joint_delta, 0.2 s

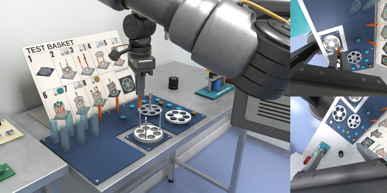R joints 133 29 -115 118 -71 32 -136, 450 -210 265, -1 0 -100, 74 67 0, 110. L joints 112 7 -109 108 -67 16 63, 457 52 132, -1 -1 -100, 79 -62 0, 10. Torso joints 776. Base. Camera -13 726 492, 51 -76 -42, -83 -56 1

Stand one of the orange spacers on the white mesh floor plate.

R500500500499500500500500 L481498491498505479498497 B500500500
